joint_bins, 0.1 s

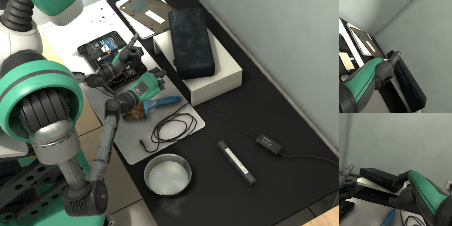R joints 29 23 -55 105 111 36 -69, 533 52 146, 57 48 -67, 79 -7 61, 32, tips 15 23 125, 24 70 125, 6 70 125, -10 40 66, -21 39 59. L joints 10 12 -17 90 53 34 47, 574 179 129, 86 -51 2, -51 -86 -2, 0, tips 67 -94 80, 23 -42 60, 6 -41 60, -12 -35 47, -29 -43 56. Torso joints 6. Camera 126 -988 1412, 24 56 -79, 88 -47 -6

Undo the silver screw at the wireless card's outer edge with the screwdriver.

128 128 128 128 128 128 128 84 128 128 128 128 128 128 128 128 128 128 128 128 128 128 128 128 139 123 131 126 124 137 0 128 128 128 128 128 128 128 128 128 128 128 128 128 128 128 128
